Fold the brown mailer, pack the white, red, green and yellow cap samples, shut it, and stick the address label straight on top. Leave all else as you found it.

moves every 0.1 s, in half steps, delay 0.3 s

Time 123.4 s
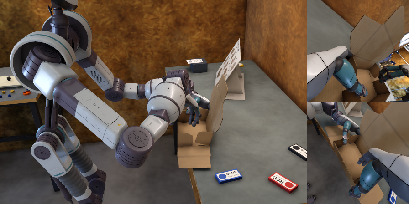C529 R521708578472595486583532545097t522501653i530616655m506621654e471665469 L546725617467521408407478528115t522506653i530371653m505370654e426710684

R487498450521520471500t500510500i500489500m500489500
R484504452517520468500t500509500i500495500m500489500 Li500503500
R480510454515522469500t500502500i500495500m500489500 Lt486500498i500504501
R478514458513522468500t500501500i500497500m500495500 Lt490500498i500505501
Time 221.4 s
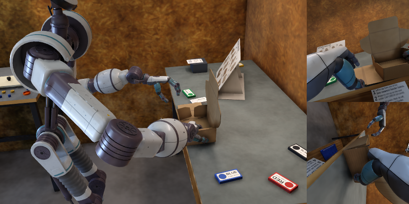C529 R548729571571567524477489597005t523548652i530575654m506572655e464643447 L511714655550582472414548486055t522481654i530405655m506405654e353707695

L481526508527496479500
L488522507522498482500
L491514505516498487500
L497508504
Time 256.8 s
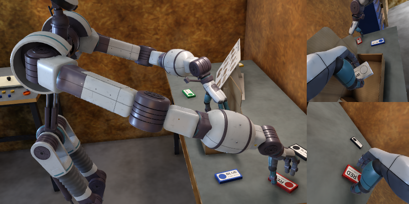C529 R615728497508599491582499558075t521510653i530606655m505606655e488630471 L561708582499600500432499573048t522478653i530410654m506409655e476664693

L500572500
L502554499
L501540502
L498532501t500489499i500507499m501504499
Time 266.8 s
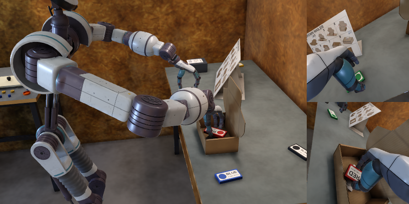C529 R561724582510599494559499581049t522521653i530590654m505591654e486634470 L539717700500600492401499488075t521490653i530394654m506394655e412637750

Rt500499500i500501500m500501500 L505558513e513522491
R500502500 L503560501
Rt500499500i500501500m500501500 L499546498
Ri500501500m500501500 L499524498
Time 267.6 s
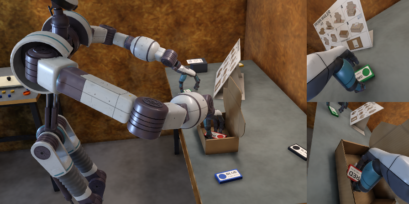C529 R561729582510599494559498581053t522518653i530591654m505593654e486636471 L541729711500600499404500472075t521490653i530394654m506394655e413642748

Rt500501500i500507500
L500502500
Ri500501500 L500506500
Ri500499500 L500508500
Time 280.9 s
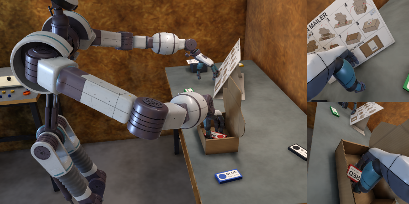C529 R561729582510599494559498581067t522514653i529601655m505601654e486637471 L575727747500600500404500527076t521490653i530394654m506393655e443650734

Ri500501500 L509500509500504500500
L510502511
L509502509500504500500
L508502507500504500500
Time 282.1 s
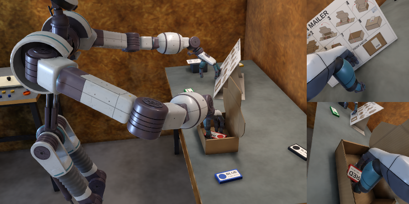C529 R561729582510599494559498581067t522514653i530601655m505601654e486637471 L580727753501600500406501535076t521490653i530394654m506394655e454650726

L508500507m500498500
L512502510500504500500
L514502518500506500500
L513502511500506500500m500498501e580460437
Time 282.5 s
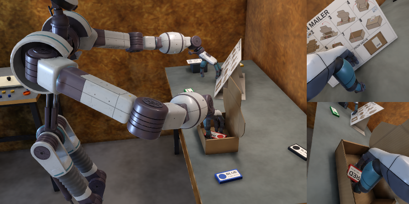C529 R561729582510599494559498581067t522514653i530601655m505601654e486637471 L581727755500600499407501538076t521491653i530394654m506395654e460649721

hold
L502500499
hold
Ri499499500 L500500500501500502500
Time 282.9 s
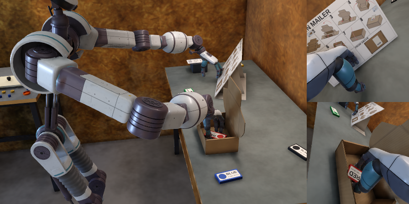C529 R561729582510599494559498581067t522514653i530601655m505601654e486637471 L584727757501600499409502541077t521491653i530394654m506394654e471644713

L503500501
Ri500499500 Lm500501500
hold
hold
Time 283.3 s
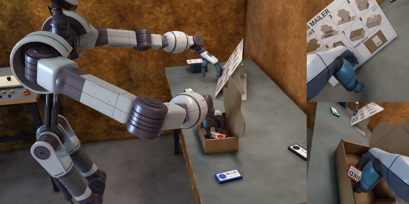C529 R561729582510599494559498581067t522514653i530602655m505601654e486637471 L584727757501600499409501541077t521491653i530394654m506393655e473643712

hold
hold
L500500500
L497498499
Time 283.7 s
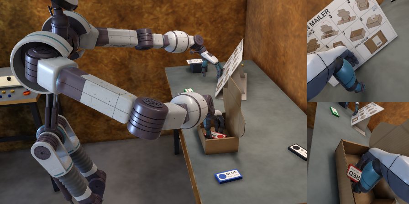C529 R561729582510599495559498581067t522514653i530601655m505601654e486636471 L584727757500600500409500541077t521491653i530394654m506394655e474642710

L488492495
L476488488
L468484483
L463482477499498498500
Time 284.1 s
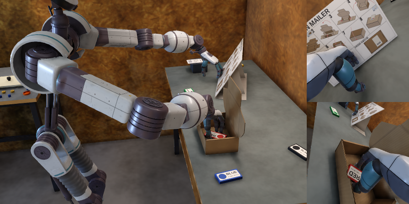C529 R561729582510599495559498581067t522514653i530601655m505601654e486636471 L584727757500600500409500541077t521491653i530394654m506394655e473643711

L455478467499496498500
L448476453499488498500
L443476440497478499500
L440478430497470499500
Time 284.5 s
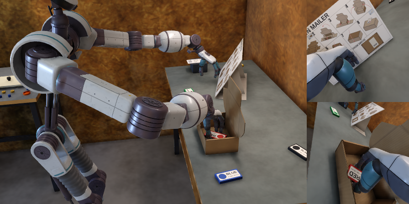C529 R561729582510599494559498581067t522514653i530601655m505601654e486637471 L579725754500600501409499540077t521491653i530394654m506394655e455648726

L437480423497466499500
L436480416497462499500
L435480415496462500500
L436480416496462500500
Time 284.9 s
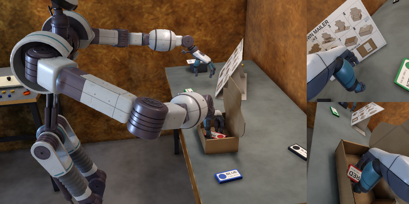C529 R561729582510599495559498581067t522514653i530601655m505601654e486637471 L568720743500600501404499527077t521491653i530394654m506394655e434645740

L436482418496462500500
Ri500501500 L442494424498464501500
L450512436498470501500
L465536455498478501500
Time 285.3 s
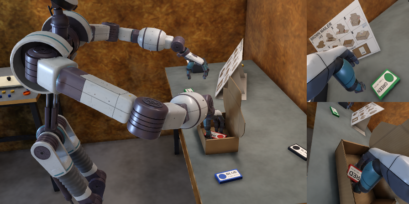C529 R561729582510599495559498581067t522514653i530601655m505601654e486636471 L554716727500600501400500501077t521491653i530394654m506394655e419636748

L482556478
L495562491499496503500
Ri500499500 L501556497e511520492
L502538499
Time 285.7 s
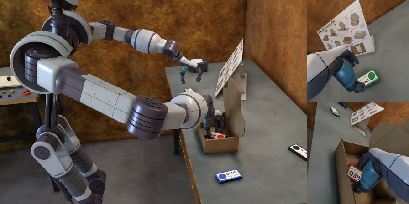C529 R561729582510599495559498581067t522514653i530602655m505601654e486637471 L544718715501600500402501480077t521491653i530394654m506394655e413635750

L499518503
hold
hold
hold
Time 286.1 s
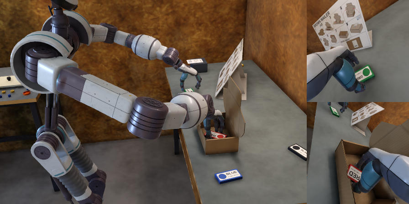C529 R561729582510599494559498581067t522514653i530601655m505601654e486636471 L543729714499600500402499478077t521491653i530394654m506394655e415639748

hold
L500504500
L500506500
Ri500501500 L499510498
L500508500
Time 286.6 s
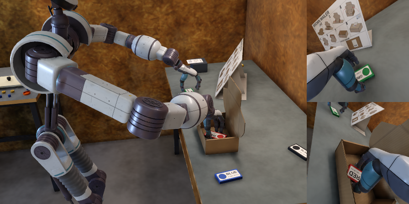C529 R561729582510599494559498581066t522514653i530601655m505601654e486636471 L543729714499600500402499478077t521491653i530394654m506394655e415640748

L500510500
L500508500
L499512498
L500510500
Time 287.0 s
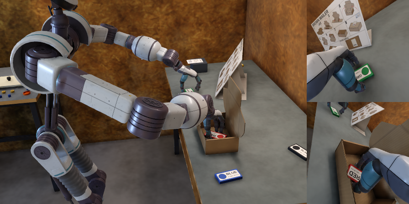C529 R561729582510599494559498581067t522514653i530601655m505601654e486636471 L543731714499600500402499478077t521491653i530394654m506394655e415640748

L500512500
L501512502
L498512501
L498512501
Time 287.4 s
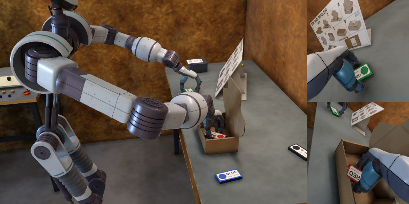C529 R561729582510599494559498581067t522514653i530601655m505601654e486636471 L543733713499600500402499478077t521491653i530394654m506394655e415641748

L500512500
L502512499
L500500500m500499500
hold
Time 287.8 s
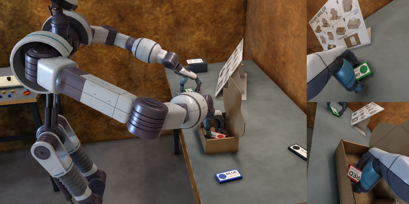C529 R561729582510599494559498581067t522514653i530601655m505601654e486636471 L543735714499600500402499478077t521491653i530394654m506394655e415642747

Ri500499500
hold
hold
hold
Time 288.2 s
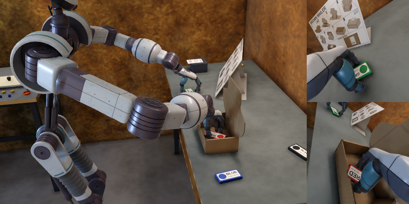C529 R561729582510599494559498581067t522514653i530602655m505601654e486636471 L543735714499600500402500478077t521491653i530394654m506394654e415643747

L502498499
Lt500498500i499502500m500502500
L500498500t500495500i499506500m500505500
hold
Lt500495500i500505500m500505500
Lt500496500i500505500m500505500
Lt500496500i500505500m500505500
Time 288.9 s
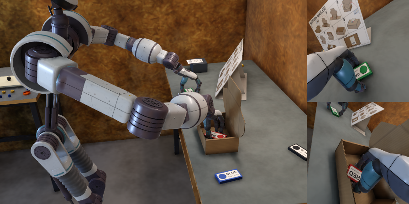C529 R561729582510599494559498581067t522514653i530601655m505601654e486636471 L543735713499600500402499478073t521489653i530396654m506396655e416643747

Lt500496500i500505500m500505500
Lt500496500i500505500m500505500
Lt500496500i500505500m500505500
Lt500496500i500505500m500505500
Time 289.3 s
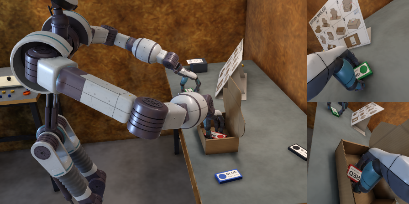C529 R561729582510599494559498581067t522514653i530601655m505601654e486636471 L543735714499600500402499478061t522484653i529403654m506402655e415642747

Lt500496500i500505500m500505500
Lt500499500i501500500m500501500
Lt500494499i500503499m500501499
Lt500488499i500506499m500502499
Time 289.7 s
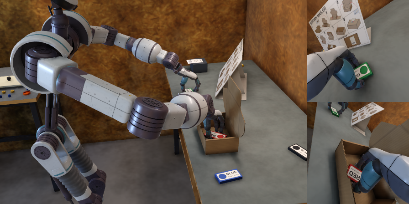C529 R561729582510599494559498581067t522514653i530601655m505601654e486636471 L543735714499600500402499478052t522480653i529408655m506408655e415642747

Lt501485498i500509499m500504499
L500496500
L500492500t501485498i500511498m500507499
L500482500
L500472500
L500458500
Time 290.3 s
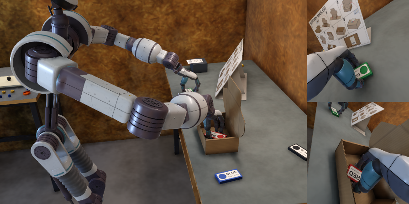C529 R561729582510599494559498581067t522514653i530601655m505601654e486636471 L543735713499600500402499478049t522478653i530409655m506408655e415642747

L500454500
L500466500
L500486500
hold
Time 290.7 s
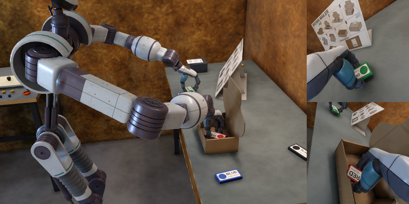C529 R561729582510599494559498581067t522514653i530601655m505601654e486636471 L543729714500600500402500478048t522478653i530410654m506409655e415640748

hold
R500470500t500499500i500503500m500502500 L483484484500510500500
R500436500 L462464466500520500500
R500398500e501444481 L442444449499530498500
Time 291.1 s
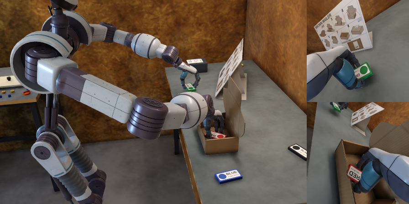C529 R561729582510599494559498581067t522514653i530601655m505601654e486636471 L543725713499600500402499478048t522478653i530410654m506409655e414638749

R489392497500500500500t500502500i500498500m500498500e499442476 L434440435500534500500
R458412493504502495500t500506500i500494500m501494500e481462456 L443444417500532500500
R421450487507502492500t500509500i500490500m501491500e460494437 L460454399498530501500
R392488480510502488500t500504500i500494500m500494500e440526425 L481466388498526501500
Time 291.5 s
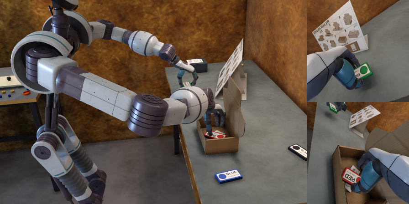C529 R561719582511599494559498581069t522514653i530604655m505603654e486631469 L537719708500600500401500489048t522478653i530410654m506409655e410632752

R383502476509504486500t500503500i500498500m500499500e430542424 L496470380498522501500
R379510469510506488500t500499500i500499500m500499500e422548426 L504480378499518503500
R388500460509512491500t500503500i500496500m500496500e421538427 L509486380499516503500
R419478436504520500500t500504500i500495500 L515488383500516500500
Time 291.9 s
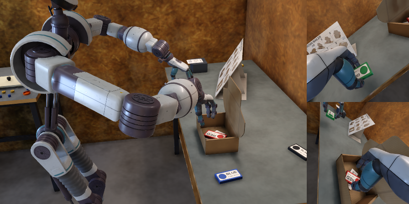C529 R548706580516599498560492580054t522521653i530595655m506595654e479628458 L528710690501600500401501510048t522478653i530410654m506409655e407628753

R452458417500526509500t500502500i500499500m499500500 L517490382500514500500
R472446404499526514500t500508499i500496500m500498500 L519490381500514500500e573556459
R474446399499522516500t500502500i500499500m500499500 L519492381498514501500e575552454
R463452395503514514500t500504500i500497500 L517492382500514500500e577552448
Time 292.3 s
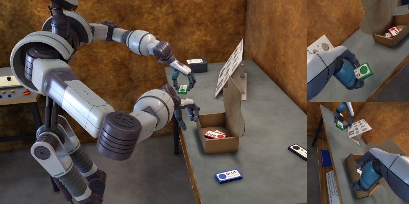C529 R527705572522597502565484574049t522522653i530592655m506592654e464635443 L529706666500600500402500522048t522478653i530410654m506409655e418638748

R450454397506506511500t499498500i500501500 L517490382500512500500e577552444
R436462400508500507500 L514490382500512500500e578550438
R433464402509498504500 L517486382499514498500e578544434
R432468405508498503500 L519492381499514498500e578540429
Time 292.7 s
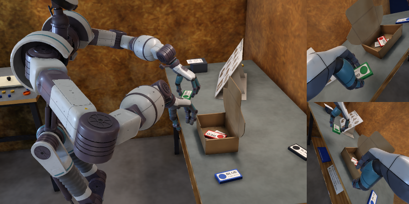C529 R520694553514599500577489563043t522527653i530590655m506591654e449625430 L533704643500600500405500531048t522478653i530410654m506409655e432649739

R435470412508496503500 L524494383500514500500
R449474430508496503500 L530492385500516500500
R464484449 L536494388500520500500
R483494473 L548500393499526498500
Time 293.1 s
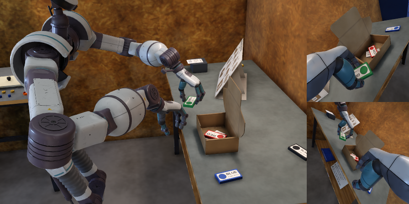C529 R506687534512599505577488563045t521525653i530591655m506591654e422617417 L536702619500600500408500540048t522478653i530410654m506409655e448658726

R495498491501500502500 L564504403499530498500
L581512421499534498500
L589520437499536498500e561488432
L574540461499528498500
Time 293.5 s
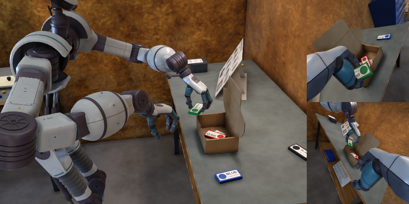C529 R498683523511599509576486564045t521525653i530591655m506591654e404612412 L543701596500600500415500552048t522478653i530410654m506409655e463664709

L549562477499518498500
L523580492499508498500
L508582498
L500574504
